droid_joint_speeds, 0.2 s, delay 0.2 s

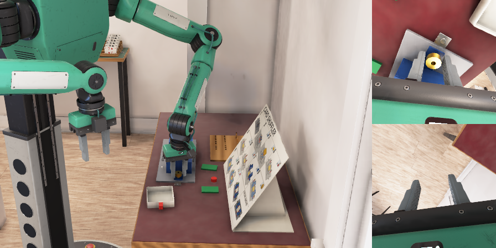R joints 89 68 -105 131 -102 78 -91, 416 -296 330, 0 1 -100, 41 91 1, 50. L joints 64 31 -119 98 60 -60 -143, 414 163 33, -8 9 -99, -71 -70 -1, 31. Torso joints 870. Base. Camera 1129 -1153 902, -42 81 -41, 89 46 0

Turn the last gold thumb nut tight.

[0.00, -0.01, 0.00, 0.00, 0.01, 0.01, 0.00, 0.55, -0.36, 0.15, 0.47, 0.05, -0.21, -0.17, 1.90, 0.72, -0.003, 0.000, 0.000, 0.00]
